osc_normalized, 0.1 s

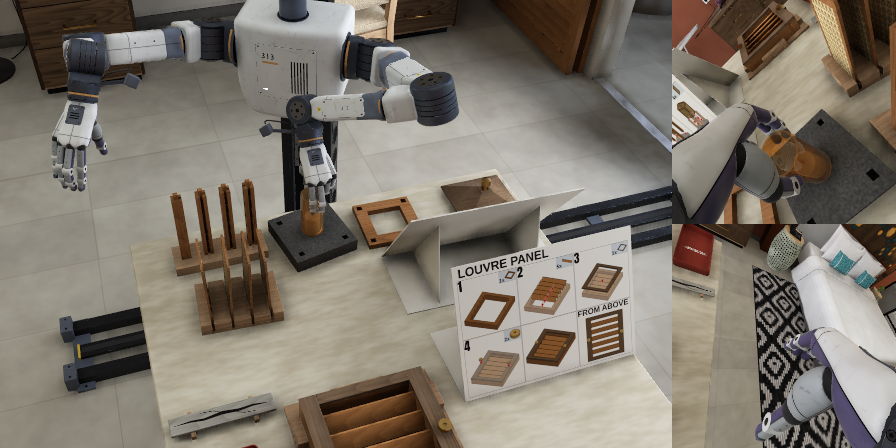R 668 -272 1132, 0 0 -100, 100 0 0, 96, tips 15 -12 123, 21 106 124, 4 106 125, -13 107 122, -28 104 102. L 411 135 899, 0 0 -100, -87 -50 0, 51, tips 15 -14 124, 24 -80 125, 6 -81 125, -10 -43 56, -22 -42 51. Base. Camera 1735 462 2125, -71 -14 -69, -21 98 2

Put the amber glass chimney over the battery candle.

[0.000, 0.000, 0.000, 0.000, 0.000, 0.000, -1.00, 0.000, 0.000, 0.000, 0.000, 0.000, 0.000, 0.000, 0.000, 0.000, 0.000, 0.000, 0.000, 0.000, 0.000, 0.000, 0.003, 0.000, -0.016, 0.000, 0.000, 0.000, 0.25, 0.000, 0.000, 0.000, 0.000, 0.000, 0.000, 0.000, 0.000, 0.000, 0.000, 0.000, 0.000, 0.000, 0.000, 0.000, 0.000, 0.000, 0.000]
